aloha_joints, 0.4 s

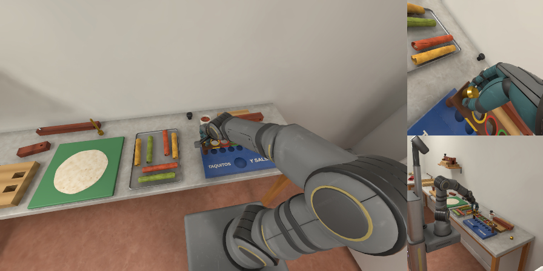R joints 133 15 144 136 -24 21 19, 414 69 111, -1 1 -100, 99 16 -1, 20, tips 13 23 104, 18 56 106, 3 55 105. Torso joints 521. Base. Head -10 50. Camera 16 147 629, 63 -11 -77, -17 -99 0
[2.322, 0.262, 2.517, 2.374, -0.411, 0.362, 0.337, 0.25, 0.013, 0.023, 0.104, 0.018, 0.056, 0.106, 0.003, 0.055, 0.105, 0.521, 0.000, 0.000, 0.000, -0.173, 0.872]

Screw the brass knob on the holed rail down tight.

[2.194, 0.162, 2.600, 2.306, -0.899, 0.732, 1.475, 0.06, 0.015, 0.036, 0.101, 0.017, 0.041, 0.102, 0.003, 0.049, 0.103, 0.521, 0.000, 0.000, 0.000, -0.171, 0.872]
